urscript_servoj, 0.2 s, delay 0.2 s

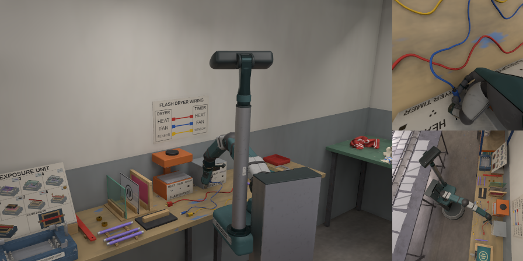R joints 2 68 58 31 -134, 803 -61 49, 69 -46 -56, -24 58 -77, 2, tips 19 34 107, 19 57 107, 6 46 62. Torso joints 704. Base. Camera -1131 735 936, 91 -33 -26, -34 -94 1
servoj([0.0350, 1.1786, 1.0064, 0.5407, -2.3375])
rq_move(250)
set_thumb([0.019, 0.034, 0.107])
set_index([0.019, 0.057, 0.107])
set_middle([0.006, 0.046, 0.062])
set_torso([0.704])
set_base([0.000, 0.000, 0.0000])

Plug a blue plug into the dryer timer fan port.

servoj([0.0348, 1.1744, 1.0153, 0.5361, -2.3371])
rq_move(242)
set_thumb([0.019, 0.031, 0.107])
set_index([0.019, 0.060, 0.108])
set_middle([0.006, 0.045, 0.062])
set_base([0.000, 0.000, 0.0002])
